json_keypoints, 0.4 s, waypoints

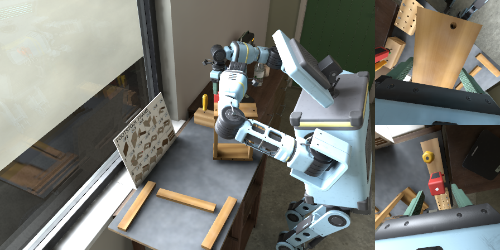R 605 -214 1099, -4 1 -100, 0 -100 -1, 68. L 435 -4 1151, 0 0 -100, -38 93 0, 110. Base. Camera 41 1221 2078, 37 -69 -62, -90 -44 -4
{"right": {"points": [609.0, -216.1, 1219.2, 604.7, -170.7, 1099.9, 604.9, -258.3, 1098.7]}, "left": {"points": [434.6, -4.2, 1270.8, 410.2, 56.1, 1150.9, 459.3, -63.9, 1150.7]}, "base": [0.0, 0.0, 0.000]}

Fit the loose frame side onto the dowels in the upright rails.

{"right": {"points": [608.6, -216.3, 1219.0, 604.3, -170.8, 1099.7, 604.5, -258.4, 1098.5]}, "left": {"points": [434.9, -57.0, 1260.2, 434.0, 2.8, 1140.2, 436.6, -117.2, 1140.3]}, "base": [0.0, -0.1, 0.000]}
